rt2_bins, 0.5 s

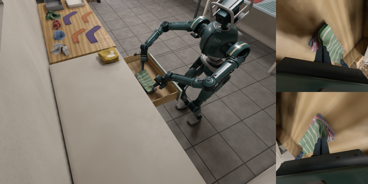R 547 -294 777, 28 45 -85, -46 -71 -53, 3. L 548 -54 778, 28 -46 -84, 45 -71 54, 3. Base. Camera 1133 765 1879, -29 -57 -77, -90 44 1

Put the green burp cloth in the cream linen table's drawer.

0 121 128 119 131 125 128 248 122 128 119 125 125 128 253 128 128 128
